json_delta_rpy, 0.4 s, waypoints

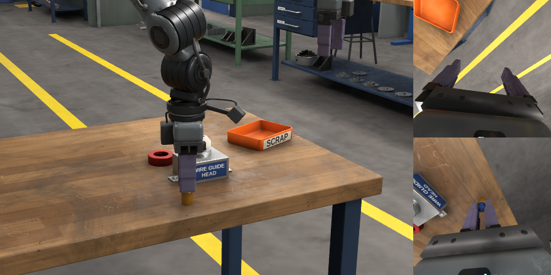R 374 -474 41, 0 0 -100, 55 -84 0, 17. L 453 98 202, 0 0 -100, 0 100 0, 94. Base. Camera 922 -1458 491, -44 85 -31, 89 46 0

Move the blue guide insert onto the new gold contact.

{"right": {"position": {"x": -0.2, "y": 0.1, "z": 0.0}, "rotation": {"roll": 0.0, "pitch": 0.0, "yaw": 0.5}, "grip": 0.35}, "base": {"forward": -0.1, "left": 0.1, "turn_left": 0.0}}
